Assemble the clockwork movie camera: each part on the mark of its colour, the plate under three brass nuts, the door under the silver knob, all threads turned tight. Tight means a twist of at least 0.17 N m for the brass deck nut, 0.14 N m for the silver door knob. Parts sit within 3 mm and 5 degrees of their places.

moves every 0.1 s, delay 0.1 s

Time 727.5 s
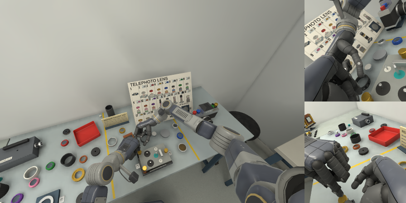C545 R482652323482559421403500522013t516526624i516564624m506544573r490540565l479539559e567609302 L480651316522594526463533413000t521455580i518452625m507456575r490460566l478461560e454629205

R499507490i499506501
hold
hold
Ri500501500
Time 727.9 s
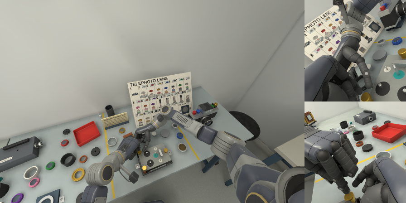C545 R481655319482559421403500523018t515524624i515569625m507544575r490540566l479539559e567610300 L480651316522594526463533413000t521455580i518452625m507456575r490460566l478461560e454629205

R500500499t500501500 L500500499
R500504497t500501500 L500503499
R500507494 L500506499
R499506493 L500507499
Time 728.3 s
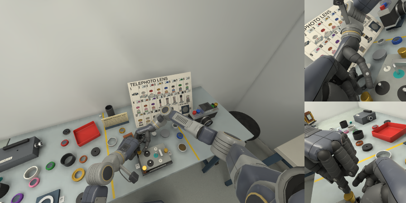C545 R481657318482559421403500523018t515524624i515570625m507544575r490540566l479539559e567611300 L480653316522594526463533413000t521455580i518452625m507456575r490460566l478461560e454629205

R499504495 L499505499
R500502497 L500503499
R500500498
hold
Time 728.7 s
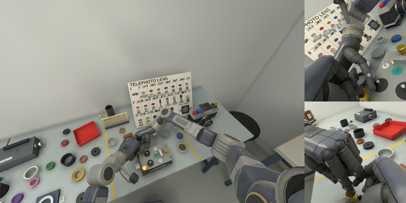C545 R481658317482559421403500523018t515524624i515570625m507544575r490540566l479539559e567612299 L480655316522594526463533413000t521455580i518452625m507456575r490460566l478461560e454629205

hold
Rt500504500i500497500 L500501499
Rt500505500i500496500 L500503499
Ri500496500 L500503499
Rt500504500i500496500 L500505499
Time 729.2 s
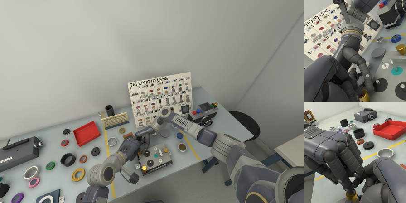C545 R481658317482559421403500523012t515528624i515567625m507544575r490540566l479539559e567612299 L480655316522594527463533413000t521455580i518452625m507456575r490460566l478461560e454629205

Rt500504500i500496500 L500506499i499500500
Rt500499500i500496500 L500508499i499499500
Ri500495500 L499509499
Ri500495500 L499510499499500501500
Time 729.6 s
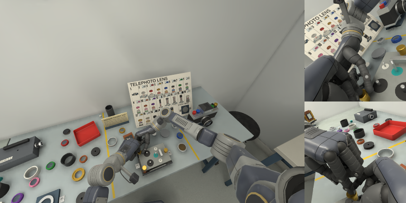C545 R481658318482559421403500523010t515528624i515563626m507544575r490540566l479539559e567612299 L480655317522593528463534414000t521456580i517453624m507456575r490460566l478461560e454629205

Rt502515496i502487496m500500498r500500499l500500499 L499511499i499498501
Rt503529489i505475488m500500497r500500497l500500497 L499513498i499499501
Rt505539482i508465480m500500497l501500497 Li499497501
Ri507466481m500500497r500500497 L499514499
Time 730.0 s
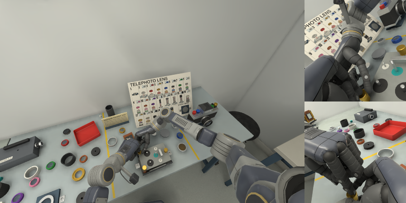C544 R481658318482559421403500523006t515531624i516560625m507544572r490540563l479539557e567612300 L480655317522593529463535414000t521456580i517453624m507456575r490460566l478461560e454628205

Rm500500497r500500497l501501498
Rm500500497l500500498
Rm500500497r500500497l500500498
Rm500500497r500500497l500500498
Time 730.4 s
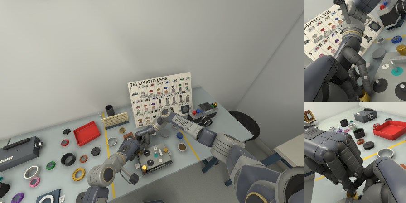C544 R481658318481559421403500523006t515532624i516560625m507544569r490540560l479540555e567612300 L480655317522593529463535414000t521456580i517453624m507456575r490460566l478461560e454628205

Li499497501
Rm500500497r500501498l500501498
hold
Rm500500497r500501498l500501498
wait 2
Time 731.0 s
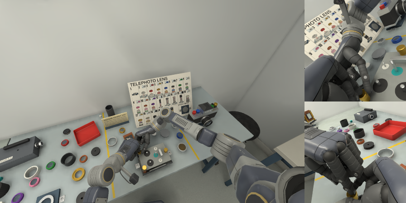C544 R481658318481559421403500523006t515532624i516560625m507544563r490541556l478541551e567612300 L480655317522593529463535414000t521456580i517453624m507456575r490460566l478461560e454628205

Rm500501499r499502499l500501500
hold
R499500501
Li499496501
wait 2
Li499495501
L499514499i499496501
L499517500
L499520500
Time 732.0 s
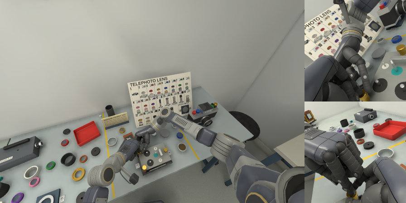C544 R481658318482559421403500523006t515531624i516560625m507545563r490543556l478542551e567612300 L480655317522593529463536414000t521456580i517453624m507456575r490460566l478461560e454628205

L499523499
R500500501500501500500 L500525498
R501501501500507500500 L501526498
R502501501499513500500e520508483 L502526498
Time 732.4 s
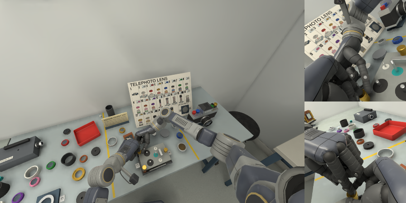C544 R481658318480559422403500525006t515532624i516560625m507545563r490543556l478542551e569613298 L480655318523592530464537414000t521456580i517453624m507456575r490460566l478461560e454628205

R502500501499515500500 L503526498
R502501501500515500500 L504526498i499495501
R502501501500515500500 L504526497
R501501501500515500500
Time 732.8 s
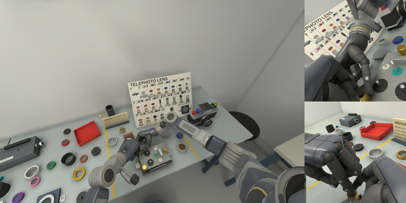C544 R482658318463559428411500546006t513532623i516561625m507545563r490543556l478542551e577617289 L480656318523592531464537415000t521456580i517453624m507456575r490460566l478461560e454628205

R501501501500514500500 Li499494501
R501501502500513501500e511508478 L505526498i499493501
R501501503500509501500t510535483
R500501503 Li498492502
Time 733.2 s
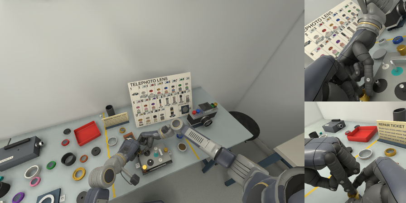C544 R482658318450559437422500562005t511533623i516561625m507545563r490543556l478542551e582621280 L480655318522592531464538415000t521456580i517453624m507456575r490460566l478461560e454628205

hold
Li498491502
hold
R499501501500501500500 L505527497i498490502
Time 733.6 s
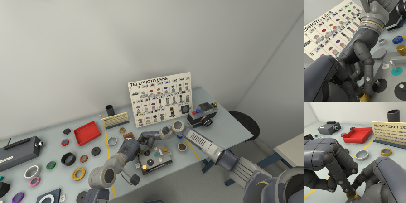C544 R482658319449559438423500564006t512532623i516560625m507545563r490543556l478542551e582621280 L480655318522592531464537414000t521456580i517452624m507456575r490460566l478461560e454628205

R499501501500504500500t510536483 L506527497i498489502
R500501500499507500500 L507527496i498489502
R500501500499510501500 Li498489502e503499499
R500501500500511501500 L508527497i498489502
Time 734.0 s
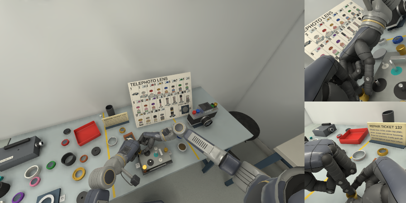C544 R482658319442559443430500571005t512532623i516560625m507545563r490543556l478542551e583622274 L481656317522592532464538414000t521456580i517450625m507456575r490460566l478461560e455627204

R500501499500510500500t512536483 L508527497
R499501499499506500500
hold
Ri507468483
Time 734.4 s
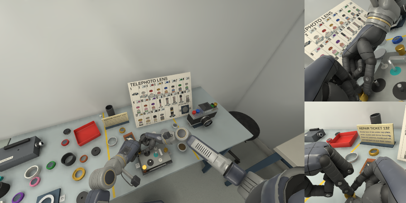C544 R483658319437559450438500578004t513533623i516559624m507545563r490543556l478542551e584624268 L481656317522592531464538414000t521455580i516448626m507456575r490460566l478461560e455627204

R496501498
Rt508523490i504480490 L502524498
R492494494t506502499i501495498 L498507498
R494493494t503492502i500504501 L497498497i499498500
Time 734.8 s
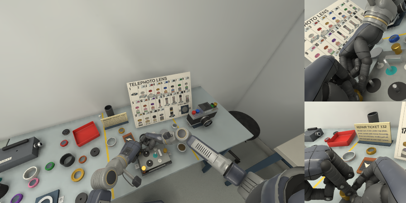C545 R483659319437559450438501578000t510540621i517554623m507545563r490543556l478542551e583624267 L481658315522593529463535414000t521455580i516442627m507456575r490460566l478461560e454627202

R496493495500499501500t504491502i499505501 L497492499i500500499
R498495496t504493501i499505500 L497488500i500502499
R500498498t504495500i500505500 L496487500i500502499
R501499500t503492501i499509501m500498503r500500503l501498503 L496488500i500504499
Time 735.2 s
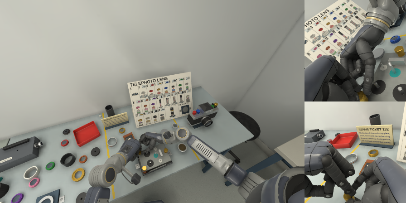C545 R483657318437559449437500578008t513530623i516560624m507545563r490543556l478542551e584624267 L481653316521594527463533413000t521455580i516447626m507456575r490460566l478461560e455628205

R503498502t503492501i499509501m500497505r500499504l500499503 L496492500i501504499
R504498502t501495501i499507501m499499509r500498507l501498505 L497495501i501503499
R503498501r500499504l500499502
Rm500500503r500501503l500500502 L499499499i500501500
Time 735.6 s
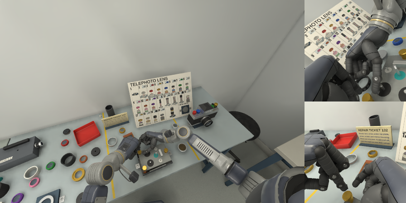C545 R484656319437559449437500578019t515523624i515570625m506543571r490541562l478540556e585623267 L480651316521594527463533413000t521456580i518453624m507456575r490460566l478461560e454629206

Rm500500502r500500502l500500502 Li499498501
Rm500500502r500500502 Li499499500
hold
Rm500501502r500500501l500500501
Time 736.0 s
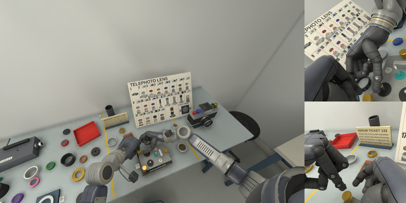C545 R484656319437559449437500578019t515523624i515570625m506543573r490541564l478540558e585623268 L480651316521594527463533413000t521456580i517454624m507456575r490460566l478461560e454629206

R499501499r500499501
R499501498l501500501 L500501499i500498501
Rr500499501
hold
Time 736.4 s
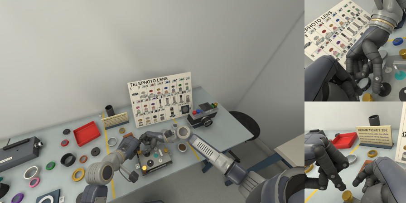C545 R484656319437559449437500578019t515523624i515570625m506543574r490540565l478540559e585623267 L480651316521594527463533413000t521456580i518454624m507456575r490460566l478461560e454629206

Rl500499501
hold
R500500500500496500500t500503500i500498500 L499500496501500499500
R498500501500489500500t501507499i501494499m500500498r500500498l500500499 L497501491503501498500
R496500501500483500500t500502500i500498500m499500500r500501500l501500500 L496501486506501498500
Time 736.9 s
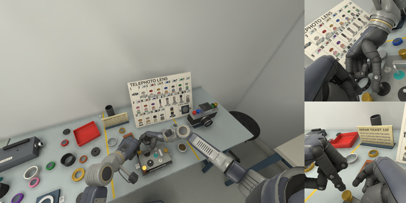C545 R484656319441559444431500573016t515525624i515568625m506543574r490540566l478539559e584622272 L479651315523593528463535414000t521456580i518452625m507456575r490460566l478461560e455628203

R495500501500482500500t500498500i500502500m500500501r500500501 L495502484508500497500
R495500500500482500500r500500501 L495507486509501496500
R495500499500482500500e485486534 L497513492510501495500
R494501498500482500500e483486532 L498515497509500496500e487495491
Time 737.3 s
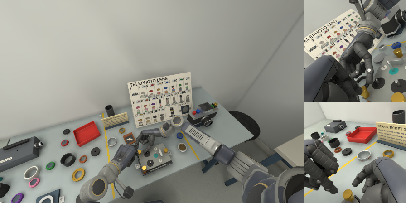C545 R483656319459559430414500551018t515524624i515570625m506543575r490540566l479539560e578617287 L478654310529587540464549420000t521456580i518452625m507456575r490460566l478461560e453622193

R494503498501483500500e481489527 L498513499507500497500e490498495
R495504496500486500500e482492521 L499508499504500498500e492500498
R496503495500489500500 L500503499
R498502495500493500500
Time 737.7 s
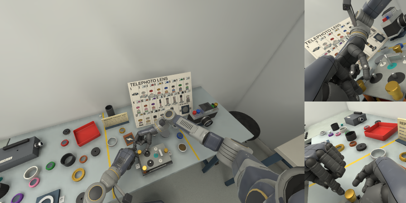C545 R482658318474558423405500532018t515523624i515570625m506543575r490540566l479539560e572614295 L478658310531583546466555424000t521456580i518452625m507456575r490460566l478461560e450621191

R499501497500497500500
hold
hold
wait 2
Rt500505500i500497500 L500500501
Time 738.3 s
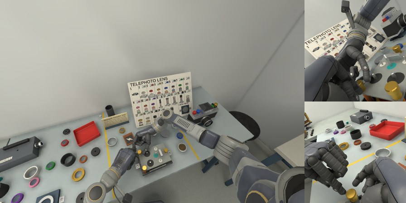C545 R481658317477559422404500528018t515523624i515570625m506543575r490540566l479539560e569613297 L478658310531583546466555424000t521456580i518452625m507456575r490460566l478461560e450621191

L501500503
L502500503
Rt500503500i500497500 L503500503
Rt500503500 L502499503
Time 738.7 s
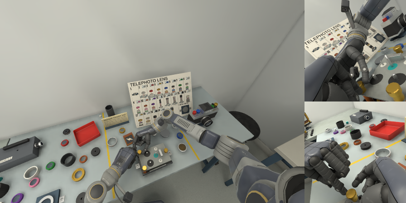C545 R481658317477559422404500528013t515528624i516567625m506543575r490540566l479539560e570613297 L478658312531583546466555424000t521456580i518453624m507456575r490460566l478461560e450622193

Rt500498500i500497500 L502499504
Rt500498500i500497500 L502500504i499496501
Ri500497500 L502500504i499495502
Ri500497500 L503500505i499495502
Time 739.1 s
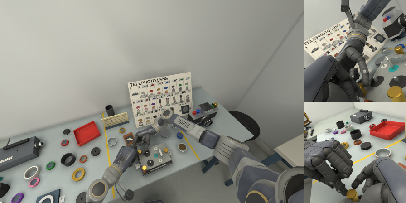C545 R481658317477559422404500528012t515527624i516564625m506543575r490540566l479539560e570613298 L479657313531583546466555424000t521456580i518458622m507456575r490460566l478461560e450623195

R501500500i500497500 L503500506
Ri500496500 L503501506i498492503
Ri500496500 L504501507i498489504
Rt500505499i500496499m500500499 Li497487505
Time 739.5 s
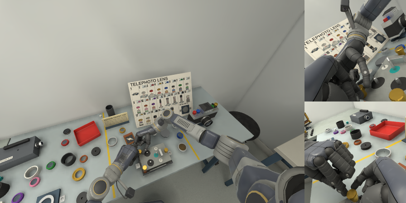C545 R481658318477559422404500528011t515526624i516561625m506543575r490540566l479539560e570613298 L480657315531583546466555424000t521457580i519463620m507456575r490460566l478461560e451624197

Rt501517495i502485494m500500497r500500498l500501498 Li497484506
Rt503530489i505473487r500500497l500500497 Li496483506
Rt504536484i507466481m500500497r500500497 Li496481507
Rm500500497r500500497l501500497 Li496479507
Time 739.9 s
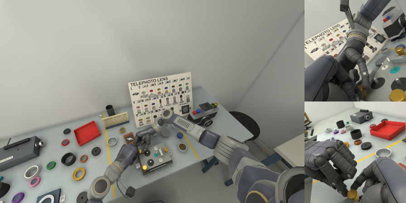C544 R481658318478559422404500528006t515530623i516559625m506544572r490540564l479539557e570613298 L480657315531583545466555424000t520458581i519463620m507456575r490460566l478461560e451625197

Rt505535484i507466481m500500497r500500497 Li496479507
Rm500500497r500500497l501501498 Li495477507
Rm500500497r500500497l500500498 Li495475508
Li495474508
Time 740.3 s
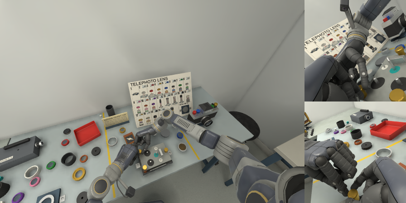C544 R481658318478559422404500528006t515531623i516559625m507544567r490540559l479539554e570613298 L480657315531583545466555424000t520457581i519463620m507456575r490460566l478461560e451625197

Rt505535484m500500497r500501497l500500498 Li495472508
Li494470508
Rm500500497l500501498 Li494466508
R502500502500501500500 L503501506
R503500502500507500500m500501498r499501499l500501499 L502501509i494466508
R504501501500513500500 L501501512i493462507
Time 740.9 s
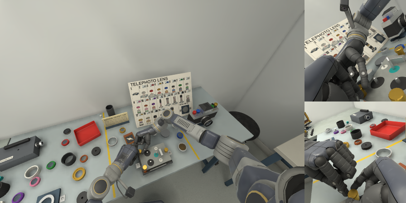C544 R482658318477559422404500528006t515531623i516559625m507544564r490541557l479540552e570613298 L480657315531584545465554424000t521456580i519461621m507456575r490460566l478461560e451624197

R504501501500516501500 L499501513i493460507
R504501502500516501500r500502499l500501500 L498501514501500500500i493458507
R505501505500516500500e516508476 L498501515501504501500
R506501509500515500500t503530485i507466480 L499501516501509501500i493458507
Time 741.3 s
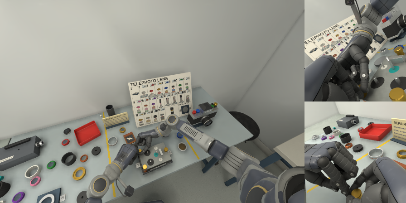C544 R481658317459559430414500550000t517537622i516557624m507545563r490542556l478541551e579619286 L480657317533583544464554424000t520457580i519462621m507456575r490460566l478461560e450626201

R506501509499515500500t503529486 L499501516501512500500
R507501508499514500500i507466481 L500501515501511500500
R506500508500509500500t503531485 L500501515501506501500
Rt503530485
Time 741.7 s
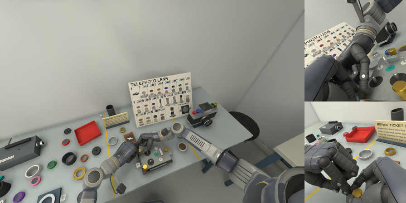C544 R481658317446558439425500566000t517537623i517555625m507545563r490543556l478542551e582622277 L480658317540584537451554432000t520457580i519462620m507456575r490460566l478461560e449630208

Rt503534483i507466480 L501501514502499500500
hold
Ri507465479
Rt502526489i505472486 L501501513
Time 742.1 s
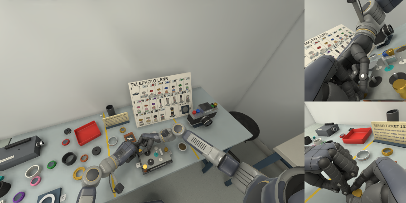C544 R481658317446559440426500567000t517537623i516555625m507545563r490543556l478542551e583623277 L480658317541583537450555433000t520457580i519463620m507456575r490460566l478461560e449630208

R504502507t501509497i502490496 L499501508i493460508
R502502506t500499500i500501500 L497501502
R502502504t500498499i499502499 L496500498i493461507
Rt499498499i499503499 L495499496i493463505
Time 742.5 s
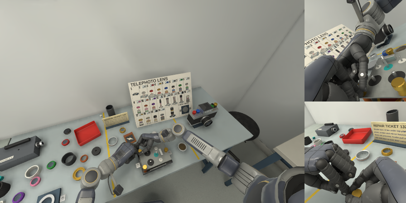C544 R481658316445558440426500567002t518534624i517557625m507545563r490543556l478542551e582623276 L478658314541583538450555433000t521456580i518455624m507456575r490460566l478461560e449628203

Rt498497499i499503499 L497498496i494466503
R503500503t497491500i499511500m500498503r500498504l501498502 L498498496i495470502
R504499504t497490500i499512500m500497505r500499503l500499503 L499497498i495472501
R504498504t497491501m500500506r500498507l501498506 L500496500i496476501
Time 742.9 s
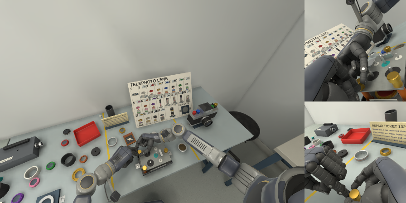C545 R481658317445559440426500567013t516527623i516565625m507544565r490542558l478541552e582622275 L476659310540584538450554432000t521456580i515441627m507456575r490460566l478461560e450626199

R505498504t499497501i500503500m500500506r500500504 Li496479500
R505498503t500501501i500499501m499501506r500500504l500500503 Li496482500
R503498502r500500502l500500502 Li497484500
Rr500500502l500500502 Li497486500
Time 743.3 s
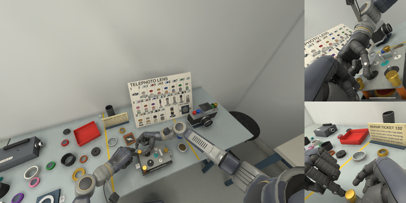C545 R483657318446559440426500567020t515522624i515571625m506543572r490541563l478540557e583622276 L476658310540583538450554433000t521456580i515439628m507456575r490460566l478461560e450626199

Rm500500501 Li497487500
Rm500500501r500499501 Li497489500
Rr500499501 Li498490500
Li498491500
R500500499500496500500t500501500r500500501 L502498501500497500500i498492500
R499500500500490500500 L504499501500491500500i498493500
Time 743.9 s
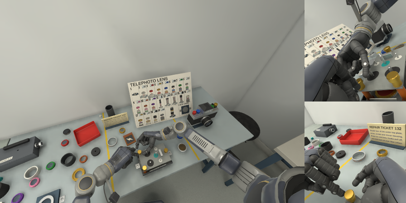C545 R483657319446559440426500567019t515523624i515571626m506543574r490540565l478539559e583622275 L476658310540583538450555433000t521456580i515441627m507456575r490460566l478461560e449626199

R498500501500486500500 L505499501501487500500i498494500
R497500501500484500500 L505500502501486500500i498494501
R497500501501484500500 L505500504500489500500i498494501
R496500500501484500500e484486529 L504499507i499495501
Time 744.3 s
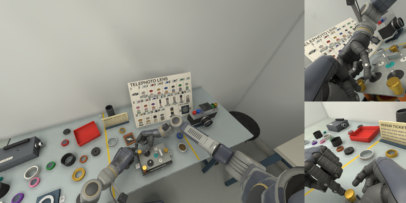C545 R482657319460559429413500549018t515524624i515571626m506543574r490540566l478539559e576617289 L477658311532583545463555425000t521456580i516447626m507456575r490460566l478461560e452622193

R496501500500485500500 L504500509i499496501
R497501499500487500500 L505500509
R498501498500491500500 L505501509
R500502498 L505502508
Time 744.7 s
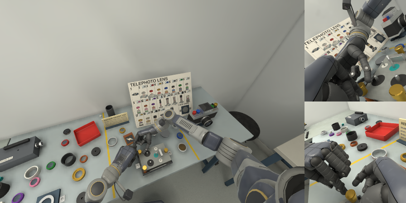C545 R482658318476559423404500529018t515524624i515571626m506543574r490540566l478539559e570613298 L479657314531583546465555424000t521456580i518458622m507456575r490460566l478461560e452624196

L505502507i497484505
R501501500 L505502507
L505503507i496481506
Li495477508
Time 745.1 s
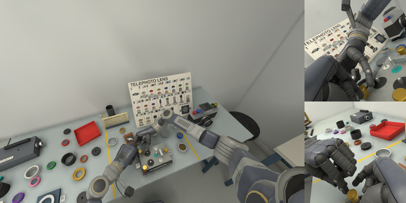C544 R481658318477559423404500528018t515524624i515571626m506543574r490540566l478539559e570613298 L479657316531583546465555424000t521456580i520464619m507456575r490460566l478461560e452625198

hold
Li495475509
Li495475509
Li495475509
Li495475509
R503500502
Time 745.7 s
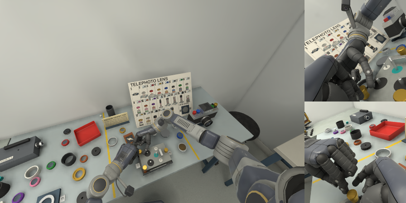C544 R481658318477559423404500528018t515524624i515571626m506543574r490540566l478539559e570613298 L479657316531583545465555424000t521456580i520464618m507456575r490460566l478461560e452625198

R503500503
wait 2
Rt500501500i500498500 Li495476509
Rt500505500i500494500
Ri500494500
